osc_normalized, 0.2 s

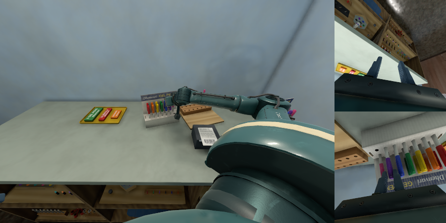R 525 -445 141, 72 -30 -62, 39 92 1, 17. L 467 244 139, 42 -7 -90, 17 99 0, 46. Base. Head -40 36. Camera 96 -56 494, 62 -52 -58, -64 -77 0

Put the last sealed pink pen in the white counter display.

[-0.101, 0.035, 0.087, 0.000, 0.000, 0.000, 0.70, 0.000, 0.000, 0.000, 0.000, 0.000, 0.000, 0.17, 0.000, 0.000, 0.000, 0.000, 0.000]
